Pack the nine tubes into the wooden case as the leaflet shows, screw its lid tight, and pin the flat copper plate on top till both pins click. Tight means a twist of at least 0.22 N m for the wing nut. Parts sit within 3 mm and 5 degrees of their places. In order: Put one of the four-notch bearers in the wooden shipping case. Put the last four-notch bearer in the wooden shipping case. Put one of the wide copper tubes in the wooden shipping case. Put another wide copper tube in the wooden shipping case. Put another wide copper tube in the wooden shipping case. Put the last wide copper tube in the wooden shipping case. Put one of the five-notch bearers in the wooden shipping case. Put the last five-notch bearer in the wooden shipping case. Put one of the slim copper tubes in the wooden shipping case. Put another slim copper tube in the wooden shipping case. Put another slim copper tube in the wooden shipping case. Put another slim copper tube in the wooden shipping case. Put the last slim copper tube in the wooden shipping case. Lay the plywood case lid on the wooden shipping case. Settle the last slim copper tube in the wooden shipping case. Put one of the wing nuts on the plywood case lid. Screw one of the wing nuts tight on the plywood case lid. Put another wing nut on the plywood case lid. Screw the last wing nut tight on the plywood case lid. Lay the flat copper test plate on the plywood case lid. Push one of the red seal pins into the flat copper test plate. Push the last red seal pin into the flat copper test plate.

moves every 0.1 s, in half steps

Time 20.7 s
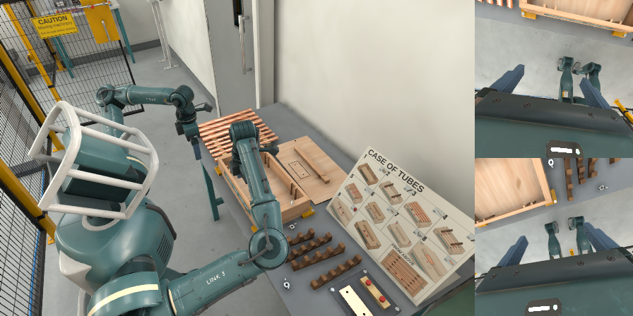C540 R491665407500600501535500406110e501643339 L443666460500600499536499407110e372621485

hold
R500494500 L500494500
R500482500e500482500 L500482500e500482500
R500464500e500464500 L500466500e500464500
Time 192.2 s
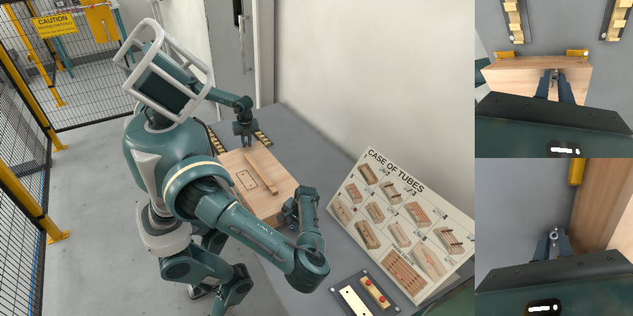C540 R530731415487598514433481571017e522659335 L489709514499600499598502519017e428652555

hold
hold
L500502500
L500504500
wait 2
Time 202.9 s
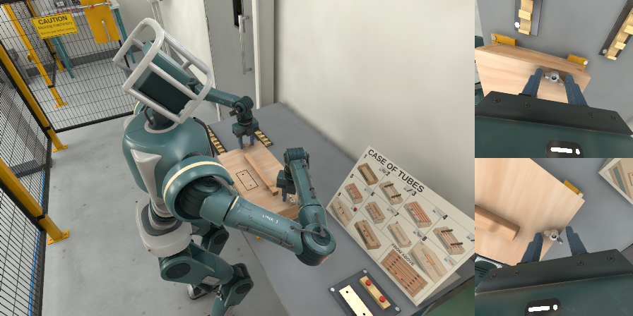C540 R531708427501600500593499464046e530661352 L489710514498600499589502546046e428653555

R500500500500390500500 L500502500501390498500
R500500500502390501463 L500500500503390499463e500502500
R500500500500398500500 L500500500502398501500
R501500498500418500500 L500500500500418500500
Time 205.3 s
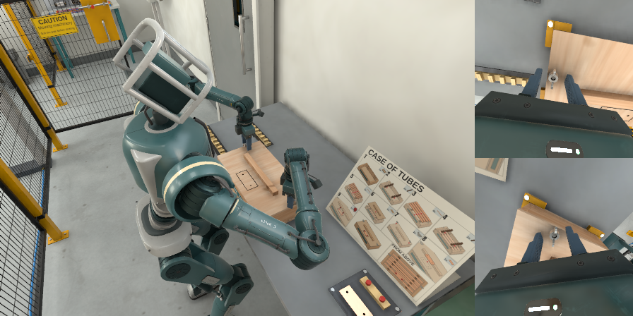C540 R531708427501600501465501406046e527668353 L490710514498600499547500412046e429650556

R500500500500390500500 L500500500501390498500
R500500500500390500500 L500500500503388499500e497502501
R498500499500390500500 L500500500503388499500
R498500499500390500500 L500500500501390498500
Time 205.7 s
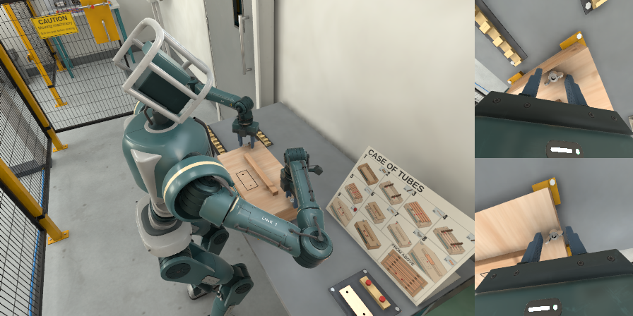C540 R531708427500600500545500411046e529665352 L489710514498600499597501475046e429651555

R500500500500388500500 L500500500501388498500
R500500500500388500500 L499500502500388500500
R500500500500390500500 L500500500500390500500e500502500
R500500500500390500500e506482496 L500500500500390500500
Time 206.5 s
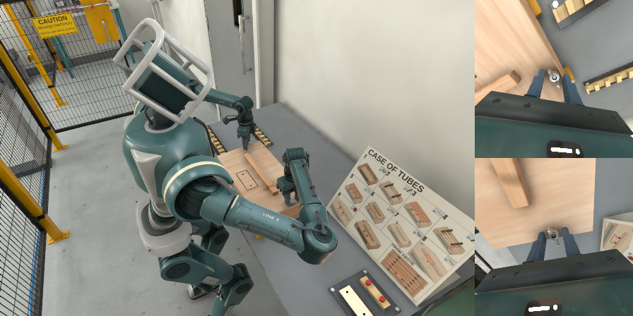C540 R531708427501600500587499550028e531659352 L489710514498600499520502598031e428655555

R500500500500446500500 L500500500500448500500
L500500500500482500500
hold
hold
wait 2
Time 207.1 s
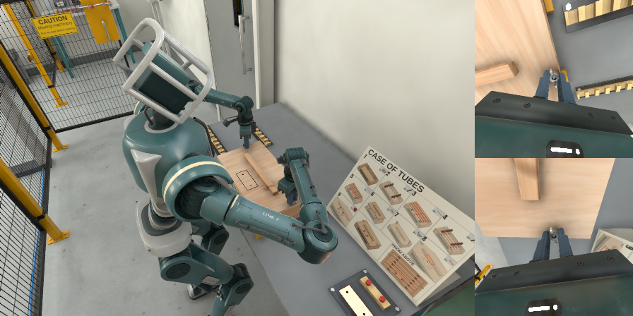C540 R531708427501600500578500563017e531658352 L489710515498600499504501600017e428655555

R503500499500532500500 L499500497500534500500
R503500499500568500500 L499500497500570500500
R501500498500592500500e498504499 L499500497499592502500
R501500498500606500500 L499500497499606502500
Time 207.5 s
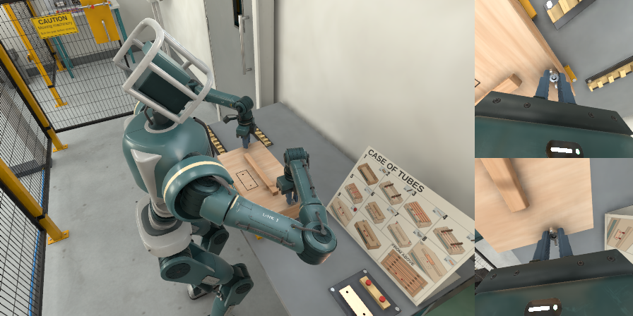C540 R531708427500600500597499525017e530659352 L489710514498600499545501589017e428654555

R500500500500612500500 L498500499497612501500
R500500500500612500500 L498500499497614501500
R500500500500612500500 L500500500499612502500
R500500500500612500500 L500500500499612502500e506486501
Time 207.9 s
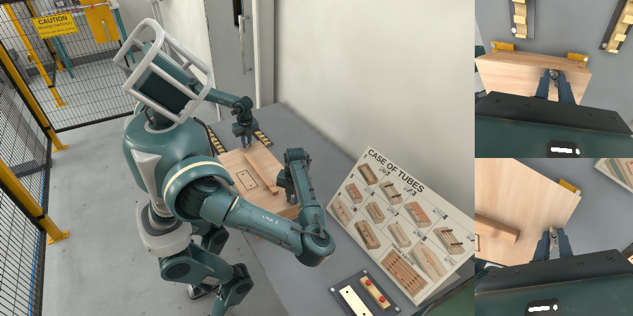C540 R531708427501600500583500445017e529662352 L489710514499600499597501526017e428653555

R500500500500610500500 L500500500499610502500
R500500500500610500500 L500500500499610502500
R500500500500610500500e497510503 L500500500498612504500
R500500500500612500500 L500500500498612504500
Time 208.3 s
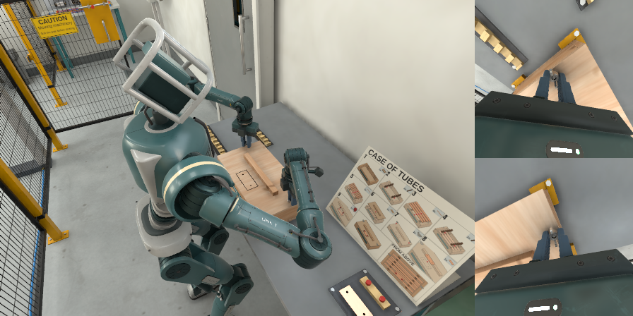C540 R531708427501600501516500401017e528665352 L489710514499600499584501446017e429651556

R500500500500612500500 L501500498499612502500
R499498502500610500500 L501500498499610502500
R499498502500602500500 L501500498499602502500
R499498502500584500529 L501500498499584502529
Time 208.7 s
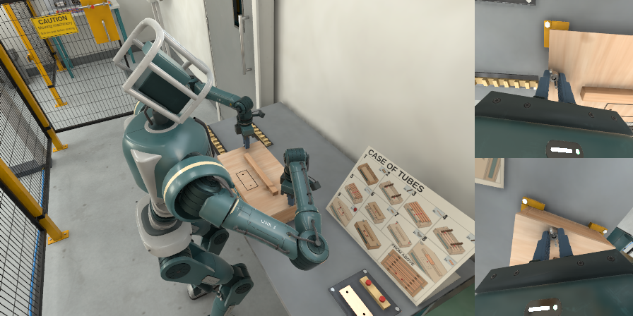C540 R531708427501600500439501420017e527669353 L489710514498600499520500402017e429650556

R499498502500520500500 L501500498499522502500
R500500500500452500500e505486498 L500500500500454500500
R500500500500412500500 L500500500501412498500
R500500500499396502500 L500500500501394498500
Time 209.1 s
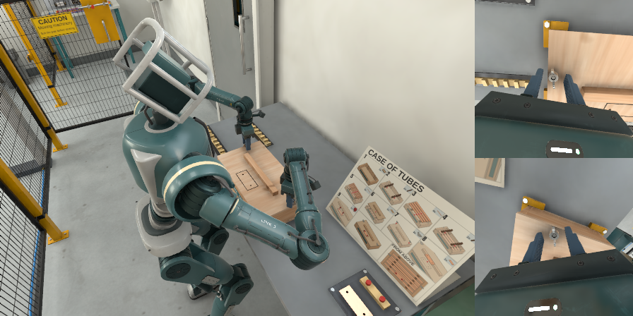C540 R531708427501600500456501410046e527668353 L489710514498600499538500407046e429650556

R500500500499392502500 L500500500500390500500e500502500
R500500500500390500500 L502500501500390500500
R500500500500388500500 L502500501503390499500
R501500498500390500500 L500500500503388499500
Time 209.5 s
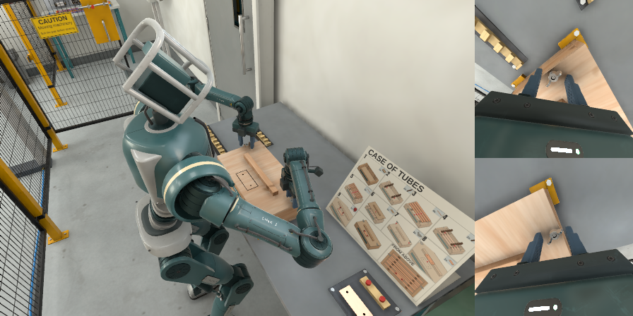C540 R531708427501600500537500407046e529665353 L489710514498600499594502465046e429651555

R501500498502390501500 L500500500501388498500
R500500500500388500500e506480496 L498500499501390498500
R499500502500388500500 L500500500501390498500
R499500502500390500500 L500500500500390500500e500502500
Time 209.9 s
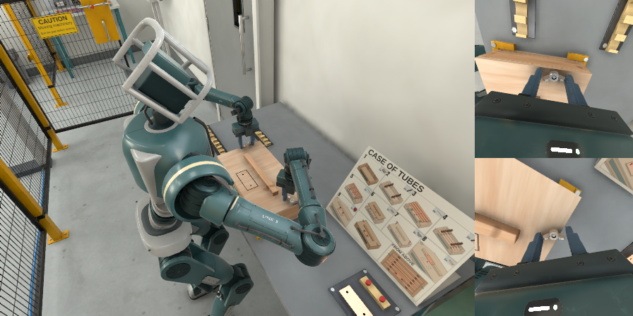C540 R531708427501600500593500464046e530661352 L489710514498600499589502546046e428653555

R501500498500390500500 L500500500500388500500
R501500498500390500463 L500500500503390499463
R500500500500398500500 L500500500503398499500
R500500500500418500500 L500500500500418500500
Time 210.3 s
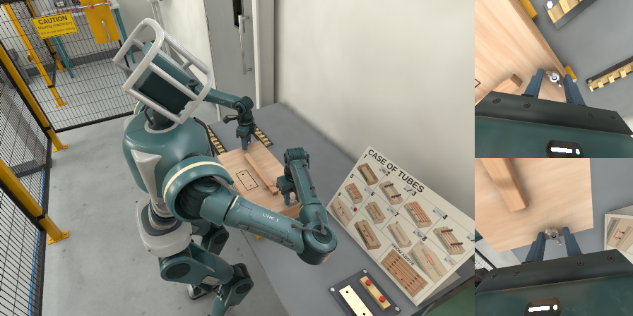C540 R531708427501600500591499542031e531659352 L489710514498600499528501596036e428655555

R500500500500480500500 L500500500500480500500
R500500500500546500500e500500500 L500500500500546500500
R500500500500588500500 L499500497500588500500
R500500500500606500500 L501500498497606501500
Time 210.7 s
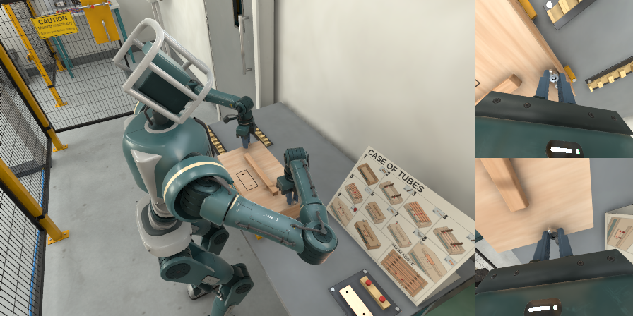C540 R531708427500600500597500524016e531659352 L489710514498600499546501589017e428654555

R500500500500610500500 L501500498497612501500
R502500501500610500500 L501500498500612500500
R502500501500610500500 L501500498499610502500
R502500501500612500500e497510503 L501500498497612501500e501486503
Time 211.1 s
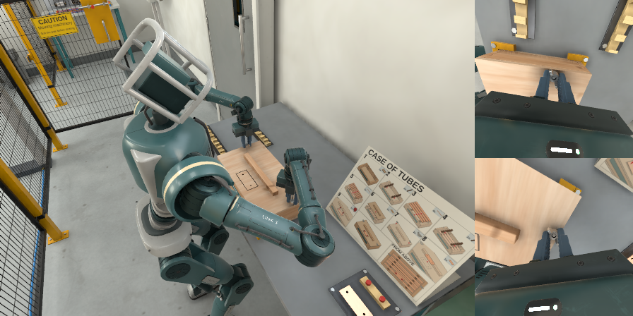C540 R531708427500600500584500445016e529662352 L489710514498600499596502527017e429653555

R502500501500612500500 L501500498497612501500
R502500501500610500500 L501500498499610502500
R502500501500612500500 L501500498499612502500
R502500501500612500500 L501500498498612504500
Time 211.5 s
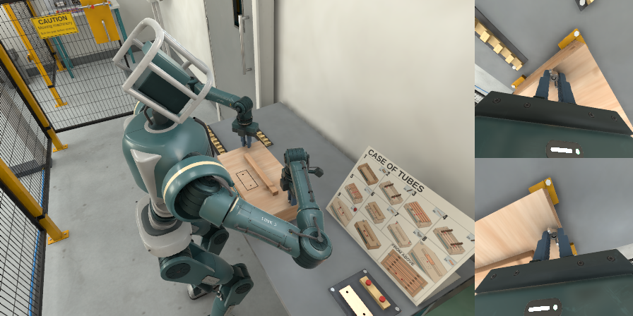C540 R531708427500600501515501401016e528665352 L489710514499600500584501446017e429651556

R502500501500612500500e496512505 L501500498498612504500
R502498501500610500500 L501500498498610504500
R502498501500602500500 L501500498499602502500
R502498501500588500500 L501500498499590502500
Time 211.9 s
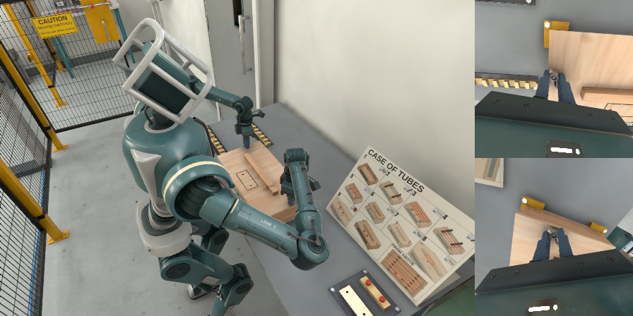C540 R531708427501600501439501421016e527669353 L489710514499600499519500402017e429650556

R502498501500554500500 L501500498499554502500
hold
hold
hold
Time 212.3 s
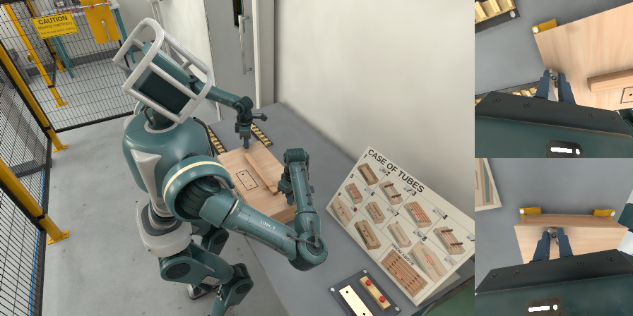C540 R531708427501600501422501437016e526670353 L489710514498600500496499400017e429650556

R502498501500466500529 L501500498500468500529
R502498501500432500500 L501500498500432500500
R500500500500408500500 L500500500500406500500
R498502499500394500500 L500500500500394500500e500500500
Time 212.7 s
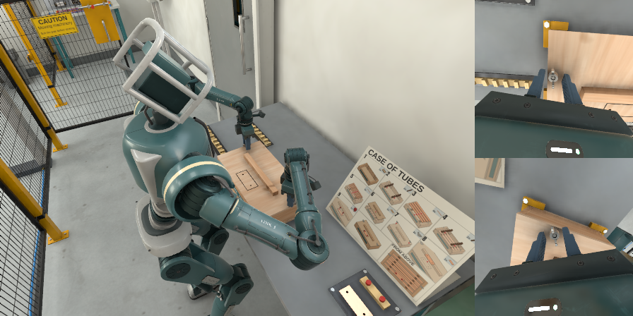C540 R531708427501600501455501411038e527668353 L489710514498600499538500407039e429651556

R498500499500390500500 L500500500501390498500
R500500500500388500500 L500500500501388498500
R500500500500388500500e510478498 L499500502500388500500
R500500500500390500500 L500500500502390501500
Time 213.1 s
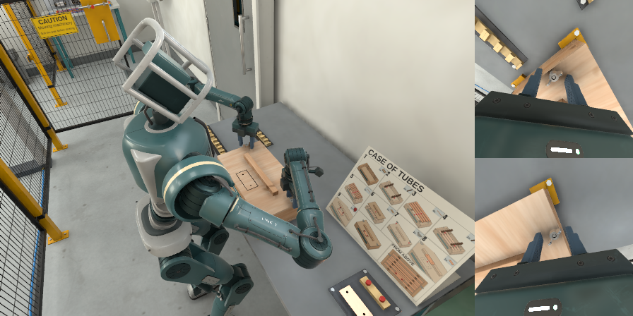C540 R531708427501600501536500407045e529664352 L489710514498600499594501465046e429652555

R500500500500390500500 L500500500503390499500
R500500500500388500500 L500500500501388498500e498502499
R500500500500388500500 L500500500501388498500
R500500500500388500500 L500500500501388498500
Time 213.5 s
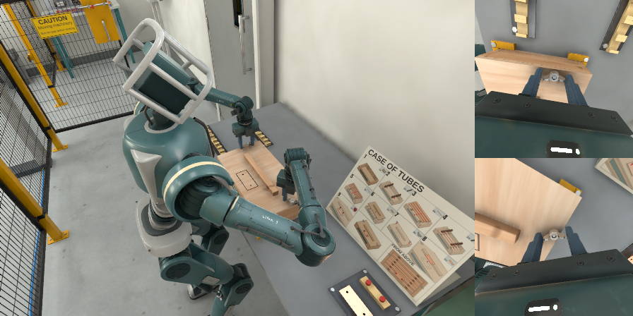C540 R531708427500600501593500464045e530661352 L489710514498600499589502546046e429653555

R500500500500390500500 L500500500501390498500
R500500500501390498463 L500500500500390500463
R500500500500398500500 L500500500502398501500
R500500500500418500500 L500500500502418501500
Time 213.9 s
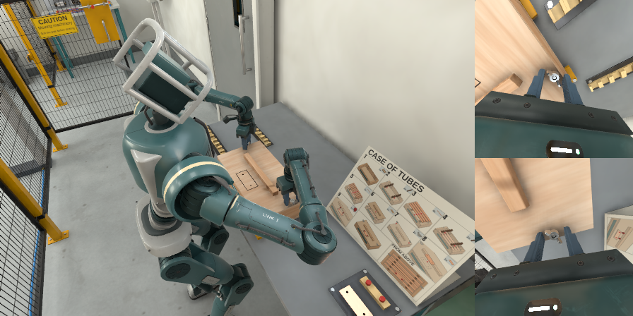C540 R531708427501600500590499543035e531659352 L489710514498600499528502596031e428655555

R500500500500480500500e503490499 L500500500500480500500e500494500
R499500497500546500500 L501500498500546500500
R500500500500588500500 L501500498500588500500
R500498500500604500500 L501500498497606501500
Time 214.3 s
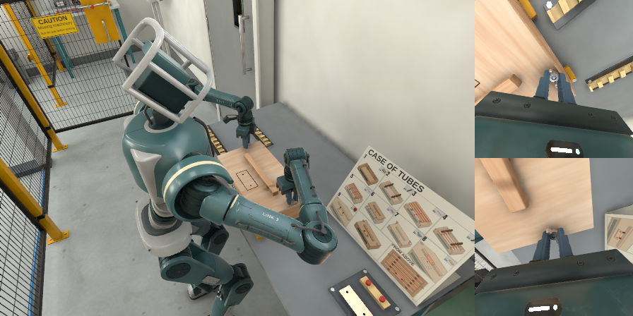C540 R531708427500600500594499534016e530659352 L489710514498600499537501593017e428654555

R500498500500610500500 L501500498497610501500
R500498500500612500500 L501500498497612501500
R500498500500612500500 L501500498497612501500
R500498500500612500500e497510501 L501500498497612501500
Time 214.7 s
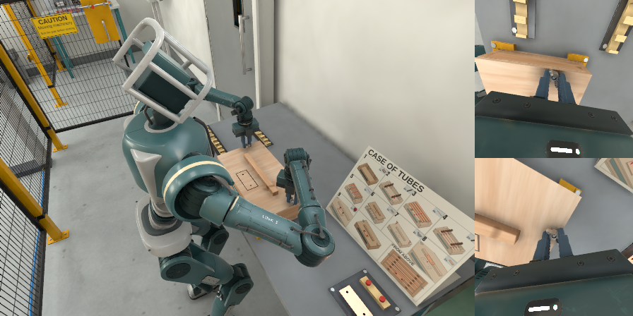C540 R531708427501600501584500445016e529662352 L489710514498600499596502527017e429653555

R500498500500612500500 L501500498497614501500
R500498500500610500500 L501500498497612501500
R500498500500610500500 L501500498499612502500
R500498500499610502500 L501500498499612502500
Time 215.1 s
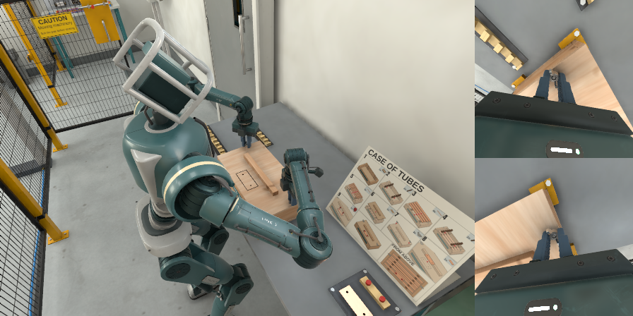C540 R531708427501600501516500401016e528665352 L489710514499600499584501446017e429652555

R500498500499612502500e496512505 L501500498499612502500
R499498502500610500500 L501498498499610502500
R499498502500604500500 L501498498499604502500
R499498502500582500530 L501498498499584502529
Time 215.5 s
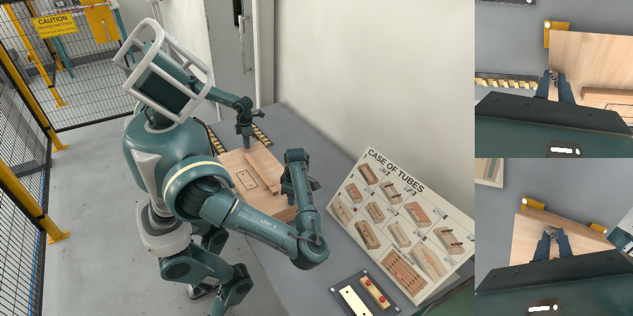C540 R531708427501600500439501421016e527669353 L489710514499600500520500402017e429650556

R499498502500520500500 L501498498499522502500e504492502
R500500500500454500500 L500500500499456502500
R501500498500412500500e508480497 L500500500500414500500
R500500500500396500500 L500500500501394498500
